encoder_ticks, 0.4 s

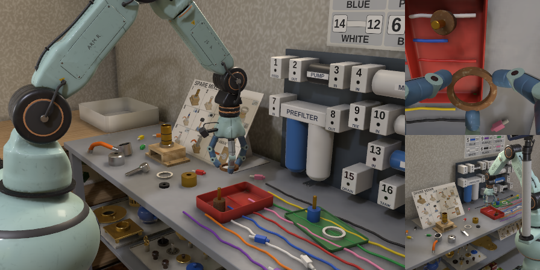R joints 12 28 105 4 38 -69, 460 -103 114, 1 1 -100, 60 80 1, 51, tips 0 -34 146, 29 16 146, -29 17 146. Torso joints 270. Base. Camera -345 -907 547, 63 72 -29, 75 -66 -1
2189,2371,3245,2089,2483,1267,51,0,-34,146,29,16,146,-29,17,146,270,0,0,2048

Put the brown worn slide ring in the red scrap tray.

2242,2438,3244,2100,2417,1209,36,0,-25,144,17,10,143,-18,10,143,270,0,0,2048
